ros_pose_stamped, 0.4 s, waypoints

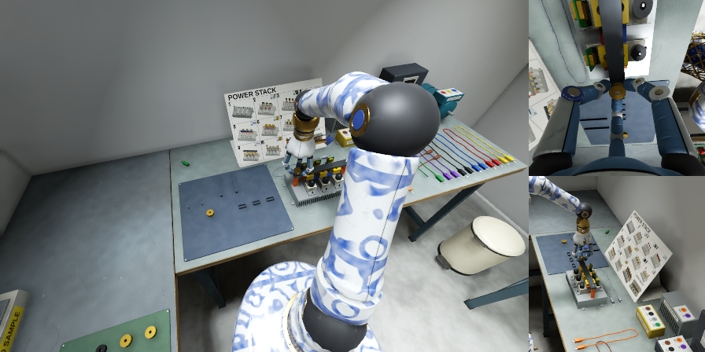R 499 -83 127, 0 -1 -100, -87 49 0, 22, tips 0 -18 147, 17 9 148, -17 10 148. Base. Camera 16 135 690, 64 -13 -76, -20 -98 0
pose: {position: {x: 0.4988, y: -0.0830, z: 0.1271}, orientation: {x: 0.505, y: -0.863, z: 0.002, w: 0.002}}
gripper: {position: 0.0219}
thumb: {thumb_x: 0.0000, thumb_y: -0.0180, thumb_z: 0.1475}
index: {index_x: 0.0172, index_y: 0.0089, index_z: 0.1478}
middle: {middle_x: -0.0168, middle_y: 0.0099, middle_z: 0.1476}
base: {forward: 0.0000, left: 0.0000, turn_left: 0.000}

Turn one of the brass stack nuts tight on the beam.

pose: {position: {x: 0.4975, y: -0.0823, z: 0.1266}, orientation: {x: 0.149, y: -0.989, z: 0.001, w: 0.002}}
gripper: {position: 0.0043}
thumb: {thumb_x: 0.0000, thumb_y: -0.0060, thumb_z: 0.1411}
index: {index_x: -0.0007, index_y: 0.0010, index_z: 0.1383}
middle: {middle_x: -0.0017, middle_y: -0.0001, middle_z: 0.1381}
base: {forward: -0.0001, left: 0.0000, turn_left: 0.000}
